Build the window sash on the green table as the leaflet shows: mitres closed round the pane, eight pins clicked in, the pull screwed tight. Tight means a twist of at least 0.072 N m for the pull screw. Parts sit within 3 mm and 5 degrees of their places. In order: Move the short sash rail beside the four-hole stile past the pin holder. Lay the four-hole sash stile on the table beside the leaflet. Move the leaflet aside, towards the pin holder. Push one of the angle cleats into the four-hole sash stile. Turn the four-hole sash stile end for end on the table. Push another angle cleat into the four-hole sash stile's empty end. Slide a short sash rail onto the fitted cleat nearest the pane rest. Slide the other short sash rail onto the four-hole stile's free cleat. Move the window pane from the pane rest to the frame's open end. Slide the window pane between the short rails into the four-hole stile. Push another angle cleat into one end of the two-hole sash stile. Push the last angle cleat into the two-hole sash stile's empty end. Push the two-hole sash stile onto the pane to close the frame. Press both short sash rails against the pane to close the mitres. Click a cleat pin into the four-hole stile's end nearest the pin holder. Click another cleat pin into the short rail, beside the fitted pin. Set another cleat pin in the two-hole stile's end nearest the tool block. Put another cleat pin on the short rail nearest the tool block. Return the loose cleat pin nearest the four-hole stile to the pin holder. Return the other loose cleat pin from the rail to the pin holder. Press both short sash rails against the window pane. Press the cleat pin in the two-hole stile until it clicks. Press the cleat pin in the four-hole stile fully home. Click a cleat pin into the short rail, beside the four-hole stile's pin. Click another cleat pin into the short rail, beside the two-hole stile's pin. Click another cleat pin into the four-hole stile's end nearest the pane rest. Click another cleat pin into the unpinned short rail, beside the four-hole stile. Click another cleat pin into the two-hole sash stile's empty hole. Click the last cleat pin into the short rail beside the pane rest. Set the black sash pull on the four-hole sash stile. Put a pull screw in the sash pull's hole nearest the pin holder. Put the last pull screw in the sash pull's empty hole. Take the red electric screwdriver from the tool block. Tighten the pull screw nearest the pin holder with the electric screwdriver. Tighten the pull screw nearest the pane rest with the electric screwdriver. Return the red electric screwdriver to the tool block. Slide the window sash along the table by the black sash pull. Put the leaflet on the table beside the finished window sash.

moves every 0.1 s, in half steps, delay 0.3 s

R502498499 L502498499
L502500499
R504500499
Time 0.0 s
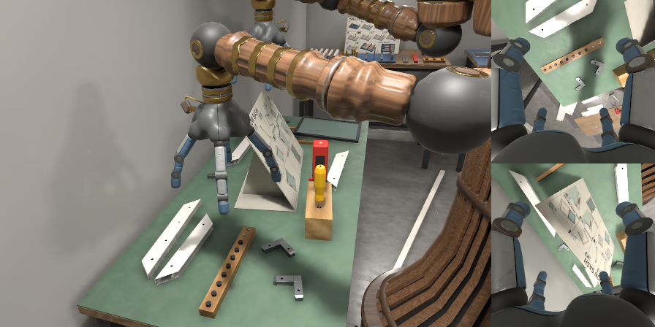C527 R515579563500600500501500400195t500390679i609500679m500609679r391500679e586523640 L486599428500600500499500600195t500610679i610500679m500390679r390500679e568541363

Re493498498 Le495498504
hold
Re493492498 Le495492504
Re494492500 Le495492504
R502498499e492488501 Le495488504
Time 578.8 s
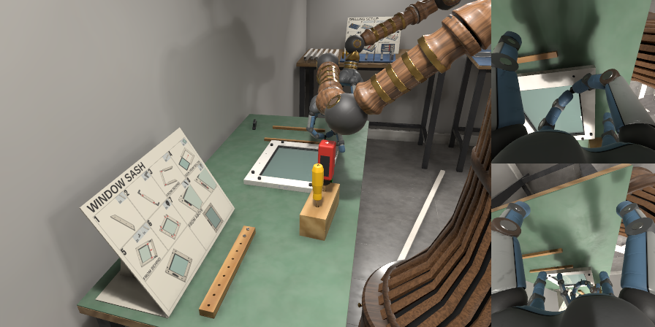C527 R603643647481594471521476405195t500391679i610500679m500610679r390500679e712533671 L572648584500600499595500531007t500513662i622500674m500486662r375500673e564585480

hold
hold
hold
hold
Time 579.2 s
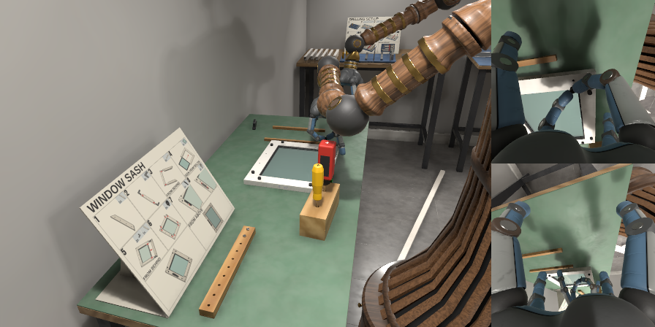C527 R603642647481594471521476405195t500391679i610500679m500610679r390500679e712533671 L573650584500600500595500531007t500513662i622500674m500486662r375500673e565586480

L502510498500500504500
L504520498498500506500
L504520498
L502514498500500502500
hold
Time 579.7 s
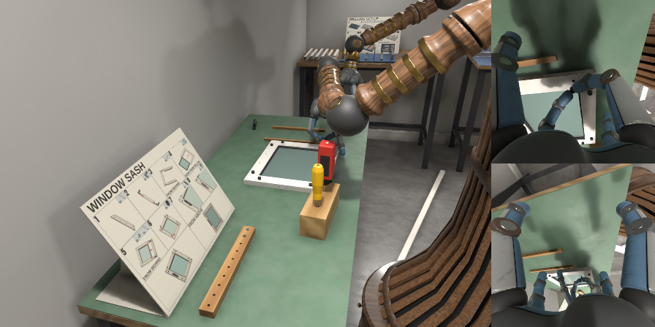C527 R603642647481594471521476405195t500391679i610500679m500610679r390500679e712533671 L573651584499600500595501530007t500513662i622500674m500486662r375500673e566587480

hold
hold
L500498498
hold
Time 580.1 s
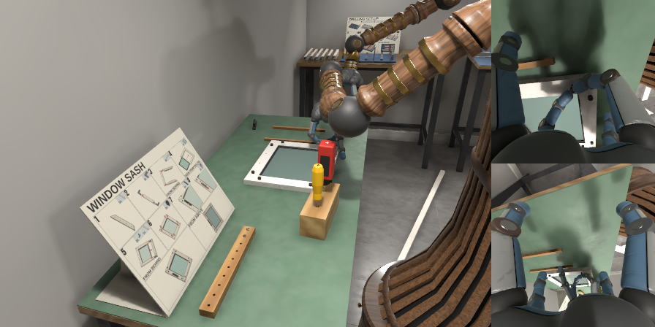C527 R603642647481594471521476405195t500391679i610500679m500610679r390500679e712533671 L573654584498600499595503530007t500513662i622500674m500486662r375500673e567588481

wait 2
L500498496
L500500496
hold
L502502498
L502502498
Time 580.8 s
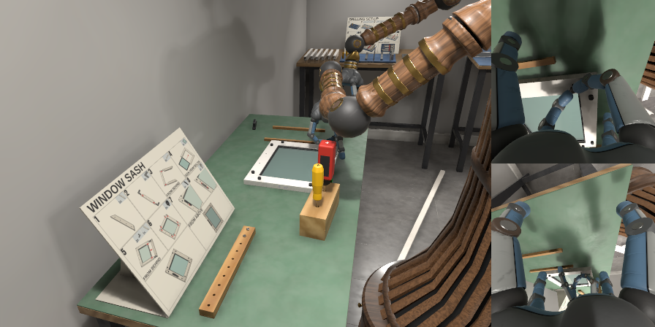C527 R603642647481594471521476405195t500391679i610500679m500610679r390500679e712533671 L573654584497600499595503530007t500513662i622500674m500486662r375500673e567588480

L502502498
hold
L502502498
hold
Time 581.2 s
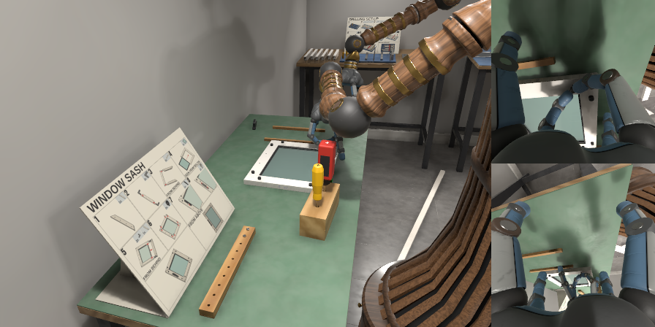C527 R603642647481594471521476405195t500391679i610500679m500610679r390500679e712533671 L573655584497600499595503530007t500513662i622500674m500486662r375500673e567588480

hold
L502500496
hold
hold
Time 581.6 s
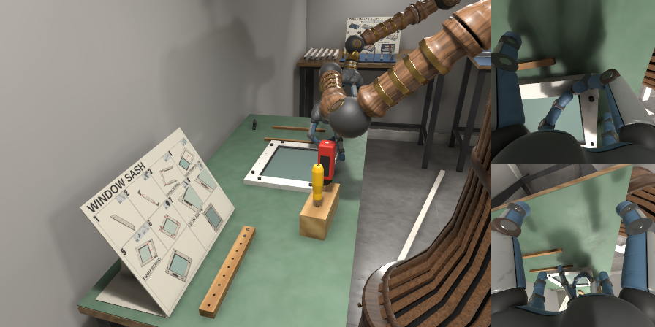C527 R603642647481594471521476405195t500391679i610500679m500610679r390500679e712533671 L573655584497600499595503530007t500513662i622500674m500486662r375500673e567588480

hold
L502502498t500496498m500508495r499500499
L502504498t500494496i499500501m500511492r500500499
L502506498i497500501m500511492r502500501
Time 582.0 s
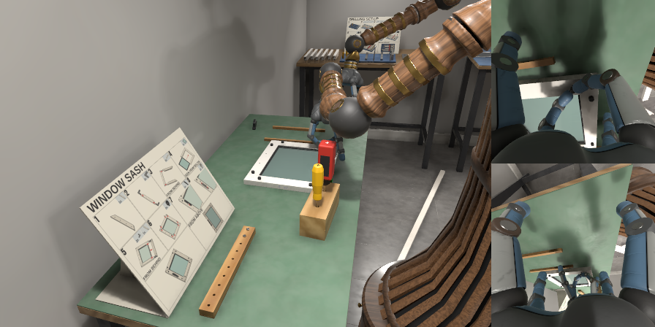C527 R603642647481594471521476405195t500391679i610500679m500610679r390500679e712533671 L573656584497600499595503530007t500513662i622500674m500486662r375500673e567588480

L502506498i496500502r505500502
L504506498r507500503
L504508498i497500501
Lr504500502
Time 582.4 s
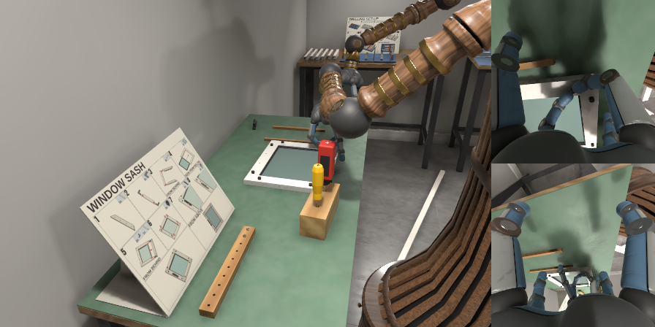C527 R603642647481594471521476405195t500391679i610500679m500610679r390500679e712533671 L573656584497600499595503530006t500512661i620500675m500487661r376500673e567588480

hold
hold
Lt500497499m500505497
Lt500499500m500501500r499500499
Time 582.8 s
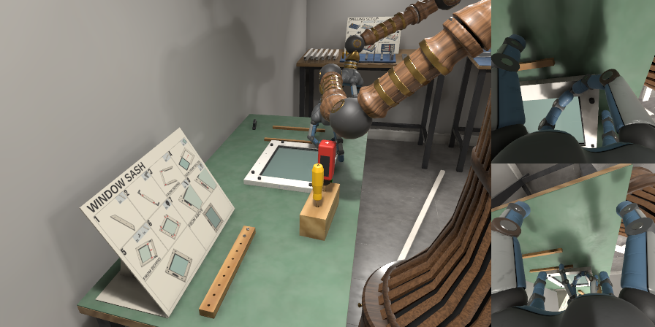C527 R603642647481594471521476405195t500391679i610500679m500610679r390500679e712533671 L573657584497600499595503530006t500512661i616500677m500487661r383500676e568589480

Lt500501500m500499500
Lt500502500m500499500
Lt500503500m500498500
Lt500503500m500498500
Lt500503500m500497500
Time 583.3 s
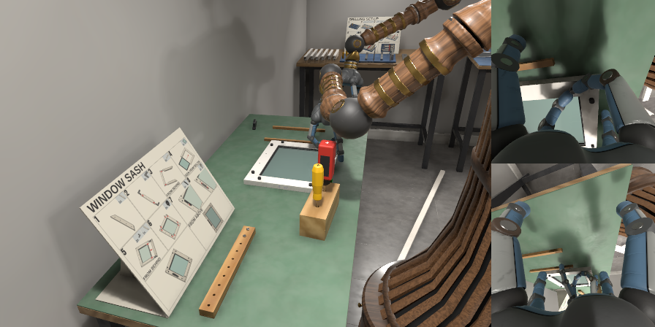C527 R603642647481594471521476405195t500391679i610500679m500610679r390500679e712533671 L573657584497600499595503530008t500513661i616500677m500485661r383500676e568589480

hold
L502492498t500502500i509500496r492500496
L502482498502500498500t500502501i515500492m500499501r483500491e492490502
L500474498i517500490r480500488
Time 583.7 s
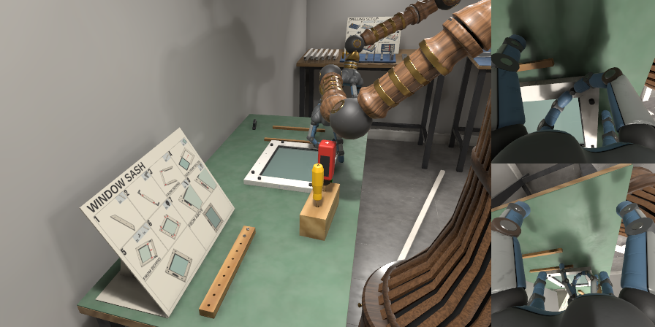C527 R603642647481594471521476405195t500391679i610500679m500610679r390500679e712533671 L573658584497600499595503530014t500516661i616500677m500483661r383500676e568589480

L498472498502500498500i516500489m500499501r482500488
L500480498t500501501i513500491m500499501r488500491
L502490498i510500493r492500494
Li507500495
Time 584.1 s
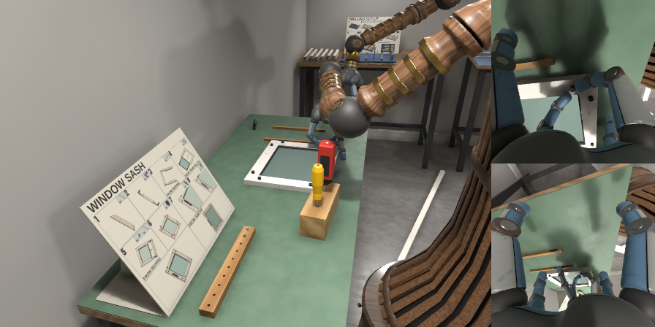C527 R603642647481594471521476405195t500391679i610500679m500610679r390500679e712533671 L573654584498600500595502530018t500519662i629500670m500481662r368500668e567588480

Li505500496r498500498
hold
L494500494500500498500
L479500491r499500499
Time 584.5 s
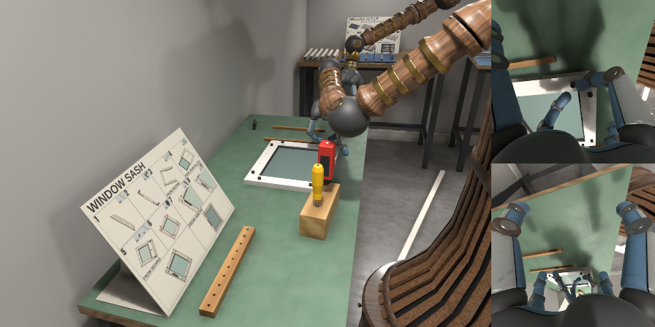C527 R603642647481594471521476405195t500391679i610500679m500610679r390500679e712533671 L573652584499600500595501530019t500519663i643500660m500481662r355500658e566587480

L475506490
L485514491
L496516494
L500514498
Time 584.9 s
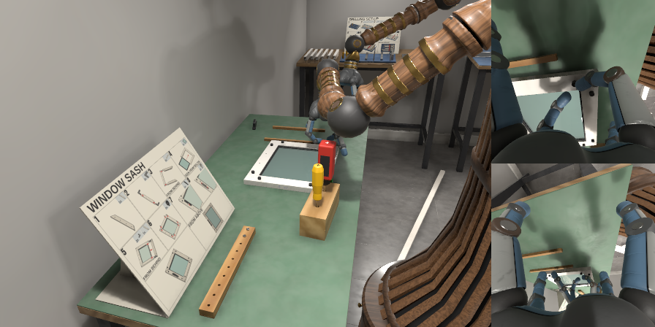C527 R603642647481594471521476405195t500391679i610500679m500610679r390500679e712533671 L571652584500600500595500530019t500519663i646500658m500481662r355500658e566587479

L502514498
L502518498e500498506
L502522498t500504504
L500522496t500505506
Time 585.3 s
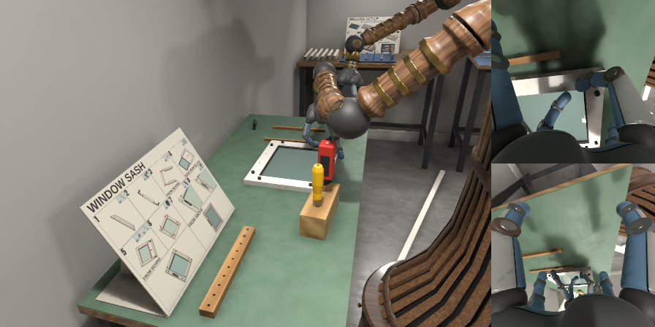C527 R603642647481594471521476405195t500391679i610500679m500610679r390500679e712533671 L569655583500600500595500530018t500518660i646500658m500481662r354500658e566588478

L500518496t500505507
Lt500507508
L498510496t500508509
L496502494t500509510
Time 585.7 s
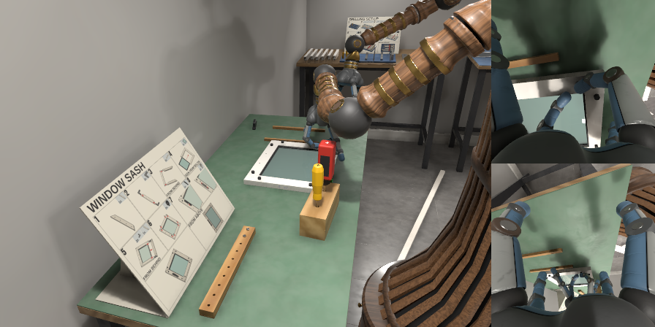C527 R603642647481594471521476405195t500391679i610500679m500610679r390500679e712533671 L569657583501600501595499530016t500516658i646500658m500481662r354500658e566588478

L498492496t500509511
L504484498t500509510
L516482501
L526484506
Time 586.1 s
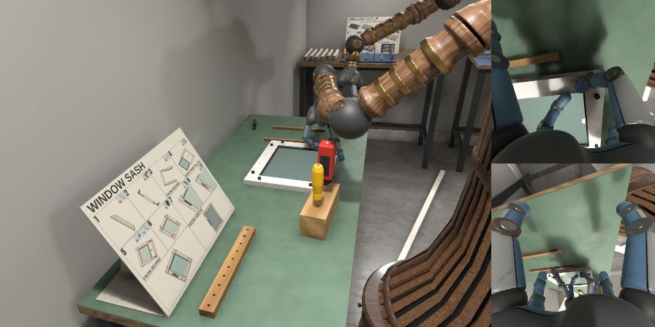C527 R603643647481594471521476405195t500391679i610500679m500610679r390500679e711533671 L569656583501600501595499530017t500518660i646500658m500481662r354500658e566588478

L526488504t500499498
L514494501t500495494
Lt500494494
hold
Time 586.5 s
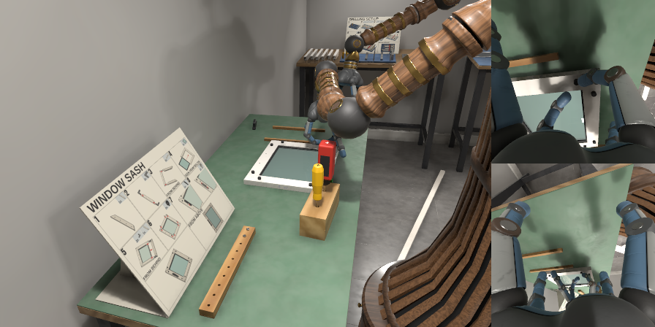C527 R603642647481594471521476405195t500391679i610500679m500610679r390500679e712533671 L571653584500600500595500530026t500526670i646500658m500481662r354500658e566588479

hold
hold
L500508498
L500518496498500500500e498498506
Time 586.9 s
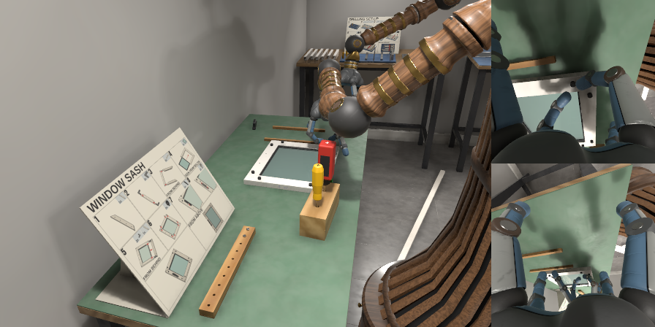C527 R603642647481594471521476405195t500391679i610500679m500610679r390500679e712533671 L573652584500600500595500530020t500520664i646500658m500481662r354500658e567588480

L502522496e500498506
L500518498e504502504
L500510498e502502502
Le500500502
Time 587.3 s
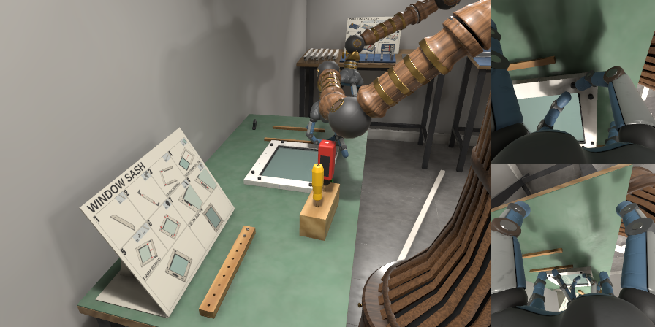C527 R603642647481594471521476405195t500391679i610500679m500610679r390500679e712533671 L573655584500600499595500530020t500520663i646500658m500481662r354500658e567588480

hold
hold
Lt500497500m500502501
Lt500495500m500505500
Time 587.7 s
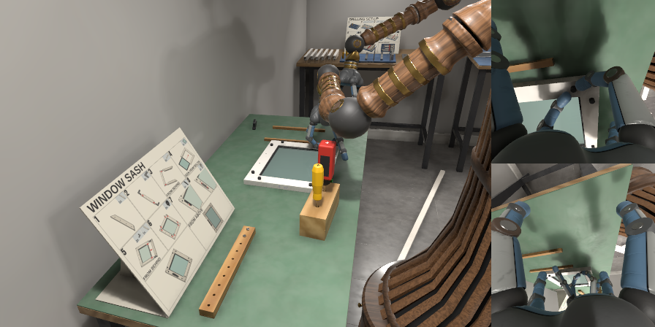C527 R603642647481594471521476405195t500391679i610500679m500610679r390500679e712533671 L572657584500600499595500530019t500520663i646500658m500481662r354500658e567588480

Lt500495500m500505500
Lt500495500m500505500
Lt500499500m500505500
Lt500501500m500505500
Lt500498499i499500501m500502498r501500501
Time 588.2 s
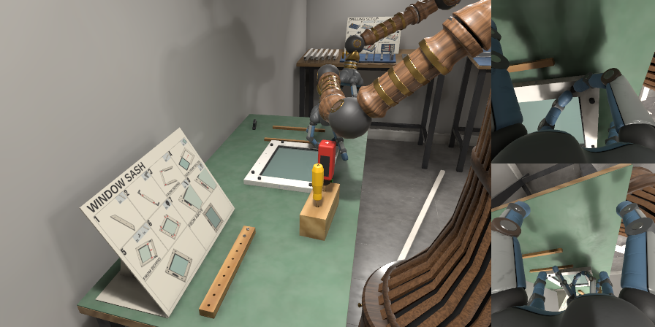C527 R603642647481594471521476405195t500391679i610500679m500610679r390500679e712533671 L572657584500600499595500530011t500515663i646500658m500485663r354500658e567588480

Lt500497498i496500503r504500504
Li496500504r506500505
L502494498i495500504
L502490498i495500504
L502484498i496500503r503500502
